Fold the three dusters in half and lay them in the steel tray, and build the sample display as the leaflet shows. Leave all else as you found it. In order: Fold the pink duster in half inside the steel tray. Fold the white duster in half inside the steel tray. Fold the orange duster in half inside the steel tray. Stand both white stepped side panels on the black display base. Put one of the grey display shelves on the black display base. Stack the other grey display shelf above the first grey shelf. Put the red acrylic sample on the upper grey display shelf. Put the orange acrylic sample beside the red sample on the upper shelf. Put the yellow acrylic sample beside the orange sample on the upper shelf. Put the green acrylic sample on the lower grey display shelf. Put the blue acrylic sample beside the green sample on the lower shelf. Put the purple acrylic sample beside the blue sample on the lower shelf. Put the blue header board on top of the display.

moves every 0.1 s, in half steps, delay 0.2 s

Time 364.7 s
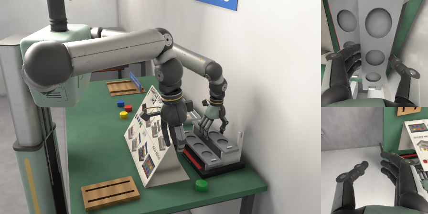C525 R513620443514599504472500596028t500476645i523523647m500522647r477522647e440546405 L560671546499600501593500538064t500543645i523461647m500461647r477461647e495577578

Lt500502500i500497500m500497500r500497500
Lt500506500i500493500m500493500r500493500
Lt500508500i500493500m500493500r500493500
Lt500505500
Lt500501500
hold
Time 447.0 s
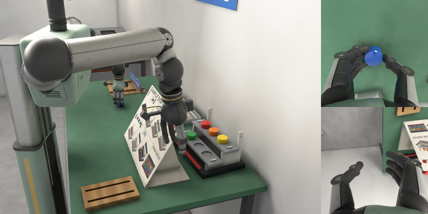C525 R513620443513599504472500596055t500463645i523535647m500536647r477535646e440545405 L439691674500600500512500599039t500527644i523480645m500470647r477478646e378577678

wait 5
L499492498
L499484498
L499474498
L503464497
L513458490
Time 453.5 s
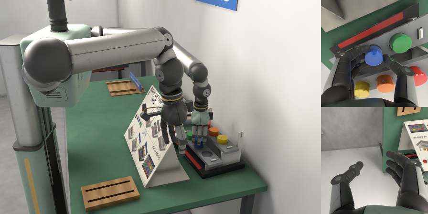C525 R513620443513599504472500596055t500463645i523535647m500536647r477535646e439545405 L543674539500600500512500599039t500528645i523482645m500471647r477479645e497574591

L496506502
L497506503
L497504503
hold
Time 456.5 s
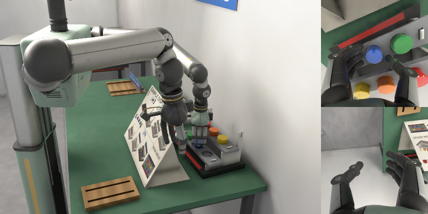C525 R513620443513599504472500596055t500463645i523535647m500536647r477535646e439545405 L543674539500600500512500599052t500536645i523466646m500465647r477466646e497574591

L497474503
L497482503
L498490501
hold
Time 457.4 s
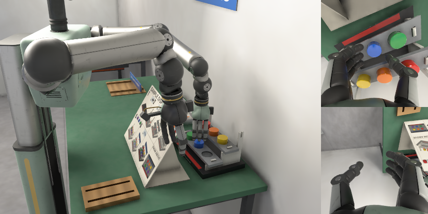C525 R513620443513599504472500596055t500463645i523535647m500536647r477535646e439545405 L543668539500600500512500599052t500536645i523466646m500465647r477466646e497570591

L488480532e499480527
L482474543500502500500
L482470552500506500500
L483472558500512500500
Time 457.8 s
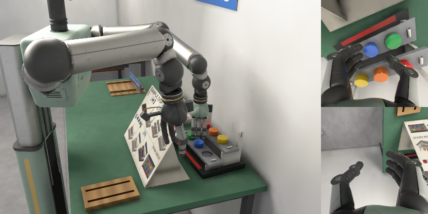C525 R513620443513599504471500596055t500463645i523535647m500536647r477535646e439545405 L542666542500600500512500599055t500537645i523464646m500464647r477464646e497567596

L483476558500520500500
L484482556499526503500
L489486553501528502500
L490490555500532500500
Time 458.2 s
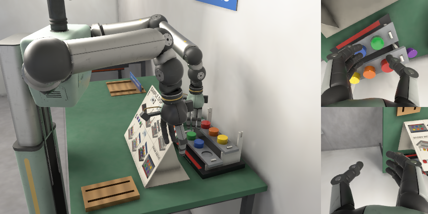C525 R513620443513599504471500596055t500463645i523535647m500536647r477535646e439545405 L538660554501600500521500598056t500537645i523464646m500464647r477464646e495562609

L490490555500534500500
L490490555500534500500
L491490552500532500500e486480531
L492492550500532500500e487484526
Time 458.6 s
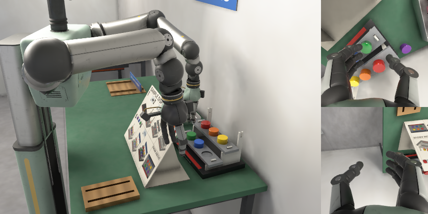C525 R513620443513599504472500596055t500463645i523535647m500536647r477535646e439545405 L536658565500600500543500590056t500537645i523464646m500464647r477464646e492559619

L496494544500532500500
L499498540500532500500
L501500537502532499500
L505500535502534499500
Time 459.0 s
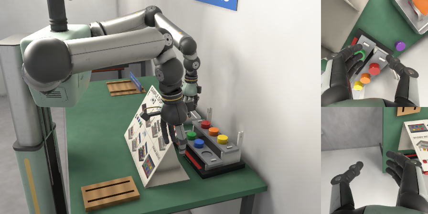C525 R513620443513599504471500596055t500463645i523535647m500536647r477535646e439545405 L535656575500600500564500577056t500537645i523464646m500464647r477464646e489555627

L506502532500534500500
L506502532500532500500
L506502532500532500500
L507502534500534500500
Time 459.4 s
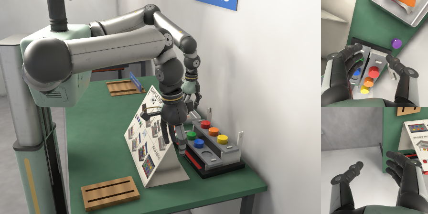C525 R513620443513599504472500596055t500463645i523535647m500536647r477535646e439545405 L536657583500600500581500559056t500537645i523464646m500464647r477464646e487554631

L507502534500534500500e497510512
L506502532500532500500e499512512
L507504530502532499500e499506507
L510506531502534499500e500508504
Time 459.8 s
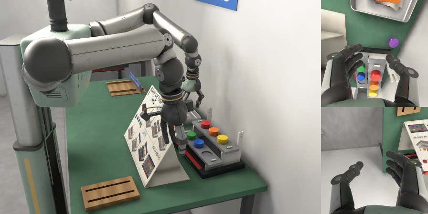C525 R513620443513599504472500596055t500463645i523535647m500536647r477535646e439545405 L538658589500600500592500540056t500537645i523464646m500464647r477464646e486554634

L513510525502532499500e503520503
L520516519501532497500
L526522514503532497500e512524488
L530526508502532495500e515528484
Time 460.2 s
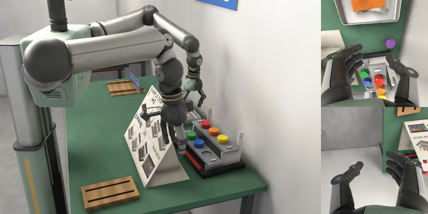C525 R513620443513599504472500596055t500463645i523535647m500536647r477535646e439545405 L540659595500600500599500516056t500537645i523464646m500464647r477464646e485556636

L533530505502532495500e517528479
L535530504502532495500e518524472
L532532503502528495500e517532475
L528534503502524495500e515540480
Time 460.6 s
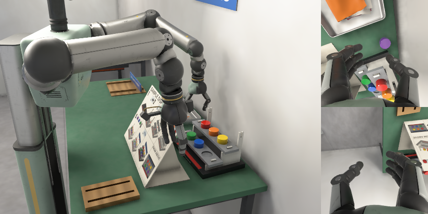C525 R513620443513599504471500596055t500463645i523535647m500536647r477535646e439545405 L547664598503600501600497491056t500537645i523464646m500464647r477464646e488561633

L522536501503518497500
L517536499501510497500
L513534499
L509528496
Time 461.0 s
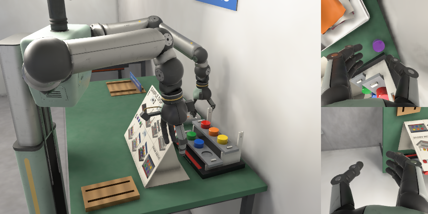C525 R513620443513599504472500596055t500463645i523535647m500536647r477535646e439545405 L555673598506600502595495470056t500538645i523464646m500464647r477464646e491568629

L505520498
L502514499
hold
hold
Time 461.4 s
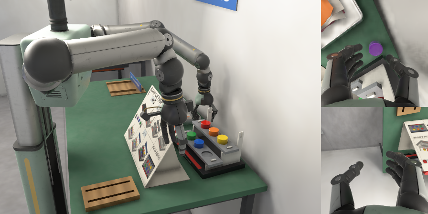C525 R513620443513599504472500596055t500463645i523535647m500536647r477535646e439545405 L557679597506600502595495468056t500538645i523464646m500464647r477464646e493573625

hold
L501506502
L503516503
L505524502
L503530503
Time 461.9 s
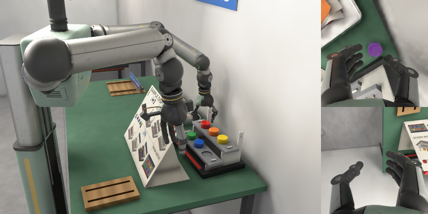C525 R513620443513599504472500596055t500463645i523535647m500536647r477535646e439545405 L558681597507600502595494469056t500538645i523464646m500464647r477464646e493574625

L501530502
L498528501e504534489
L498520501e501530493
L497516503
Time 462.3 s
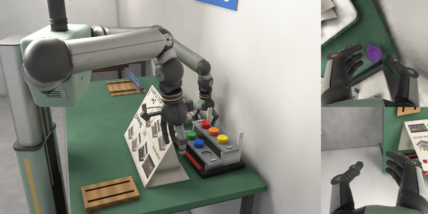C525 R513620443513599504472500596055t500463645i523535647m500536647r477535646e439545405 L559686597506600502595495469056t500538645i523464646m500464647r477464646e494578622

hold
hold
hold
hold
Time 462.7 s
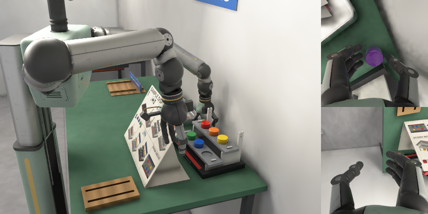C525 R513620443513599504471500596055t500463645i523535647m500536647r477535646e439545405 L559691597507600502595494469056t500538645i523464646m500464647r477464646e494582622

Lt500498500i500502500m500502500r500502500
Lt500495500i500505500m500505500r500505500
Lt500492500i500508500m500509500r500508500
Lt500489500i500511500m500511500r500511500
Lt500489500i500511500m500511500r500511500
Lt500497500i500501500m500502500r500501500
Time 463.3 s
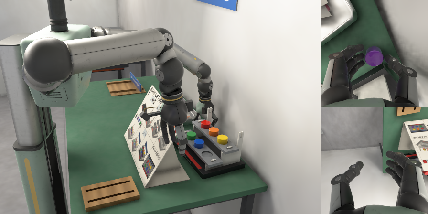C525 R513620443513599504472500596055t500463645i523535647m500536647r477535646e439545405 L559691597507600502595494469048t500534645i523468646m500468647r477468647e494582622

Lt500493498i500500499m500504498r500500499
Lt500489496i500501499m500507497r500501499
hold
Lt500488497i500505499m500512498r500505499
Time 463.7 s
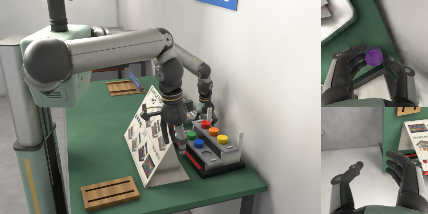C525 R513620443513599504472500596055t500463645i523535647m500536647r477535646e439545405 L559691597507600502595494469041t500529645i523474646m500470647r477475646e494582622

Lm500514497r500505499
hold
hold
hold
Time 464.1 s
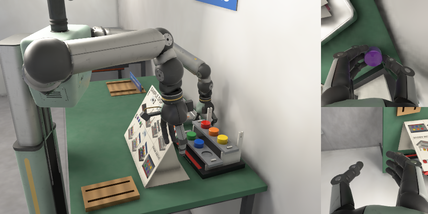C525 R513620443513599504472500596055t500463645i523535647m500536647r477535646e439545405 L559691597507600502595494469039t500527644i523479645m500469647r477477646e494582622

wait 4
L496494502
L496486500
L496474500
L495464502
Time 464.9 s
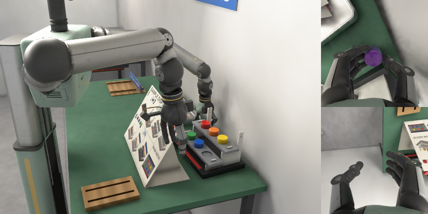C525 R513620443513599504472500596055t500463645i523535647m500536647r477535646e439545405 L559690597507600502595494469039t500527644i523479645m500469647r477477646e494582622

L491454504
L486448504
L481442506
L474442505500498500500
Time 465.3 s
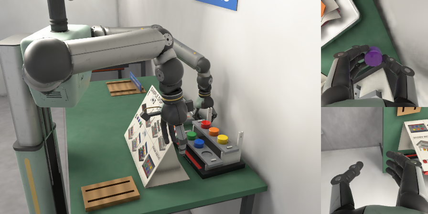C525 R513620443513599504472500596055t500463645i523535647m500536647r477535646e439545405 L558684597507600502595494468039t500527644i523479645m500469647r477477646e493577625

L468446506499492503500
L465450505497484503500
L465456501497476503500
L464464499498472505500
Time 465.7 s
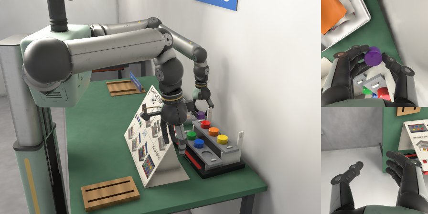C525 R513620443513599504472500596055t500463645i523535647m500536647r477535646e439545405 L552670598506600502596495472039t500527644i523479645m500469647r477477646e490570632

L465468496498470505500
L466470493498468505500
L468472493498466505500
L471476489497466503500e496484502
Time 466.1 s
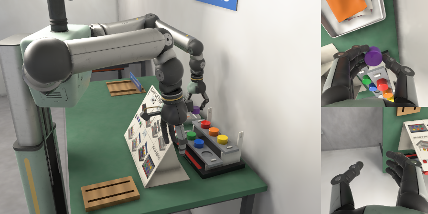C525 R513620443513599504472500596055t500463645i523535647m500536647r477535646e439545405 L546664598503600501599497491039t500527644i523479645m500469647r477477646e487566637

L475482483497466503500e499478494
L481486478499468503500e502484490
L486490474498468501500e507496486
L489494470498466501500e511498480
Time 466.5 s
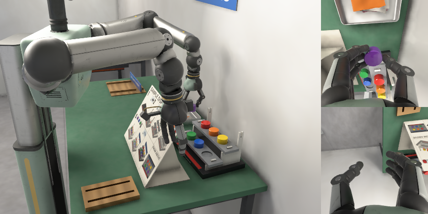C525 R513620443513599504472500596055t500463645i523535647m500536647r477535646e439545405 L540659595501600500599499516039t500527644i523479645m500469647r477477646e485563639

L490496469500466500500e511492475
L490496469500466500500e510494478
L488494468500466500500e509498481
L489494470500468500500
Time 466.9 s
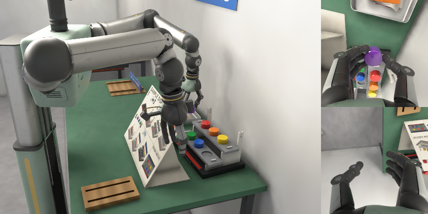C525 R513620443513599504472500596055t500463645i523535647m500536647r477535646e439545405 L538658589500600500592500540039t500527644i523479645m500469647r477477646e486561636

L490494469500468500500e510498478
L491494471498468501500e509490476
L490496469498466501500e509494476
L491498467500466500500
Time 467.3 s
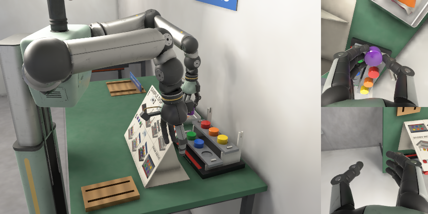C525 R513620443513599504471500596055t500463645i523535647m500536647r477535646e439545405 L536657581500600500577500564039t500527644i523479645m500469647r477477646e488560632

L494500463500468500500
L498500461499468498500e513500466
L501504458500466500500e513494457
L502506455500466500500e514500454
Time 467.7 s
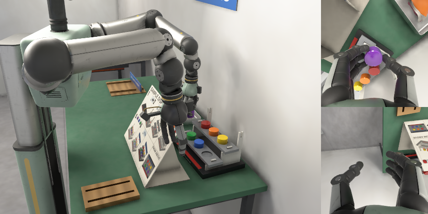C525 R513620443513599504472500596055t500463645i523535647m500536647r477535646e439545405 L535657573500600500558500581039t500527644i523479645m500469647r477477646e490560627

L502506455500468500500
L503506454497468499500
L504508456499468498500
L504508452500470500500
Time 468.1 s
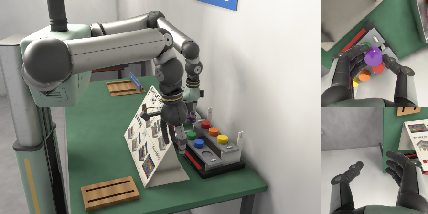C525 R513620443513599504472500596055t500463645i523535647m500536647r477535646e439545405 L536658564500600500539500592039t500527644i523479645m500469647r477477646e493560619

L509508443500474500500
L514508434499480498500
L520510427499488498500
L524512423
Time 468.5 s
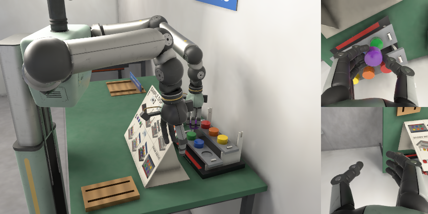C525 R513620443513599504472500596055t500463645i523535647m500536647r477535646e439545405 L538660553500600500517500598039t500527644i523479645m500469647r477477646e496564608

L526512422
L526514427500500500500
L523516435
L517520446
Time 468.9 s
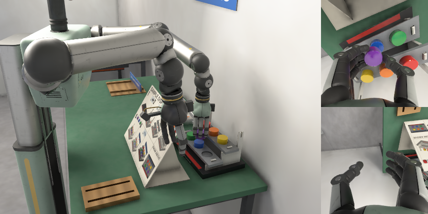C525 R513620443513599504472500596055t500463645i523535647m500536647r477535646e439545405 L544663534500600500512500599039t500527644i523479645m500469647r477477646e497568589

L514522463
L510524478
L505522491
L499520498499500498500
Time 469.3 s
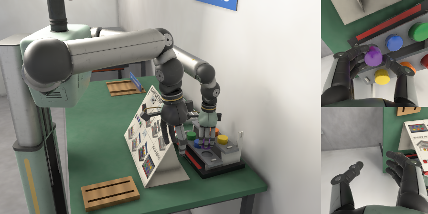C525 R513620443513599504472500596055t500463645i523535647m500536647r477535646e439545405 L548668524499600500512500599039t500527644i523479645m500469647r477477646e493575570

L498514501
L497510503
hold
hold
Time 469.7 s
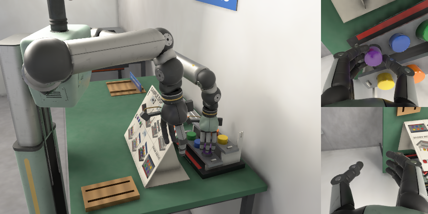C525 R513620443513599504471500596055t500463645i523535647m500536647r477535646e439545405 L550673522500600500512500599039t500527644i523479645m500469647r477477646e491579565

hold
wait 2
L494498505
L492498506
hold
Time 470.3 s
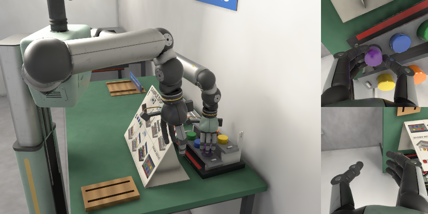C525 R513620443513599504472500596055t500463645i523535647m500536647r477535646e439545405 L550673522500600500512500599039t500527644i523479645m500469647r477477646e491580565

hold
hold
hold
L497502503
L497506503
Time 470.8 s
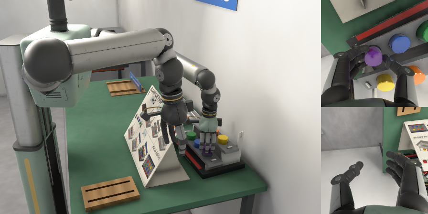C525 R513620443513599504472500596055t500463645i523535647m500536647r477535646e439545405 L549673522500600500512500599039t500527644i523479645m500469647r477477646e492579566

L495506504
L495506504
L495508504
L495508504
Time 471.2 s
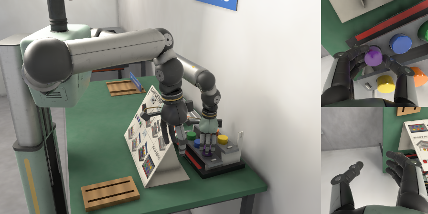C525 R513620443513599504472500596055t500463645i523535647m500536647r477535646e439545405 L550675522500600500512500599039t500527644i523479645m500469647r477477646e492580565

L495506504
L495506502
hold
L495500502
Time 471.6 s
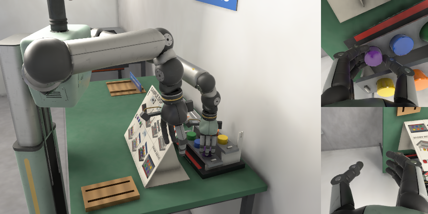C525 R513620443513599504472500596055t500463645i523535647m500536647r477535646e439545405 L550676523500600500512500599039t500527644i523479645m500469647r477477646e491582565

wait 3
Lt500495499m500508498r500502499
Lt500499500m500501500r500501500
Lt500501500i500499500m500499500r500499500
Lr500499500
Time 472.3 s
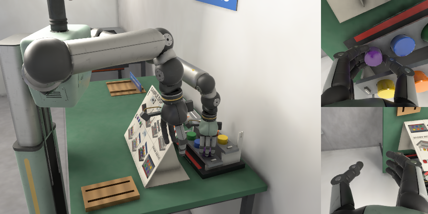C525 R513620443513599504472500596055t500463645i523535647m500536647r477535646e439545405 L550677522500600500512500599039t500527644i523479645m500469647r477477646e491583564

Lt500501500i500498500m500499500r500499500
Lt500501500i500498500m500499500r500498500
L495498504t500505500i500494500m500495500r500495500
Lt500508500i500489501m500493500r500491500
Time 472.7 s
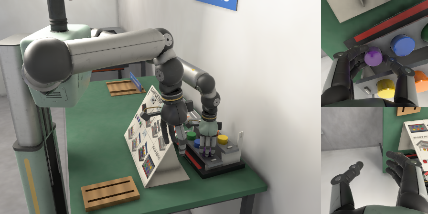C525 R513620443513599504472500596055t500463645i523535647m500536647r477535646e439545405 L550677522500600500512500599043t500528645i523478645m500468647r477476646e491583564

Li500489501m500495499r500491500
Li500492501m500498499
Li500496501m500501500r500497501
Lm500502500
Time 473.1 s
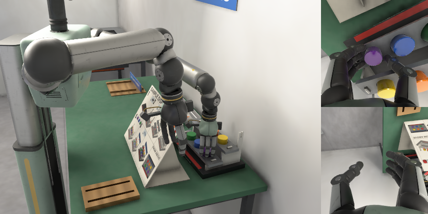C525 R513620443513599504472500596055t500463645i523535647m500536647r477535646e439545405 L550677522500600500512500599054t500534645i523469646m500462647r477468646e491583564

Lm500503500
Lm500502500
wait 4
L495490502
L495482502
L495472502
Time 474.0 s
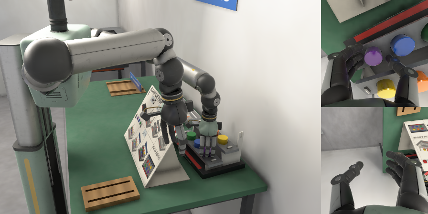C525 R513620443513599504472500596055t500463645i523535647m500536647r477535646e439545405 L550677522500600500512500599054t500536645i523465647m500465646r477465647e491583564

L494464505
L494458511
L490456518e510464526
L483458534e512458550
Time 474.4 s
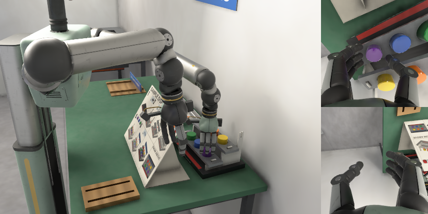C525 R513620443513599504472500596055t500463645i523535647m500536647r477535646e439545405 L550673522500600500512500599054t500536645i523465647m500465646r477465647e492579566

L479460545
L480466542
L486476531e503468530
L490488516e499480507
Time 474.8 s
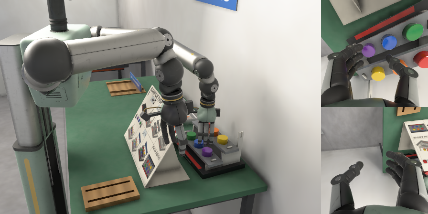C525 R513620443513599504472500596055t500463645i523535647m500536647r477535646e439545405 L547663528501600500512500599054t500536645i523465647m500465646r477465647e495570578

hold
L496498502
hold
B500501500
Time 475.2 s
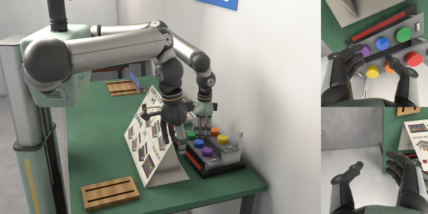C525 R513620443513599504471500596055t500463645i523535647m500536647r477535646e439545405 L545660532500600500512500599054t500536645i523465647m500465646r477465647e496565583

B497509500
B492523500
B488537500
B486543500
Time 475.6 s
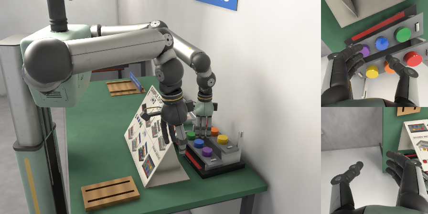C525 R513620443513599504472499596055t500463645i523535647m500536647r477535646e439545407 L545660533500600500512500599054t500536645i523465647m500465646r477465647e495565585

B487541501
B490532501
B495515500
hold
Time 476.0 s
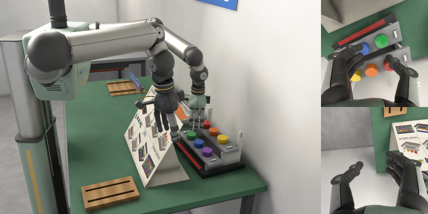C525 R508619463514599504471501596055t500463645i523535647m500536647r477535646e434545424 L540660552500600500512500599054t500536645i523465647m500465646r477465647e490565603

hold
hold
hold
hold
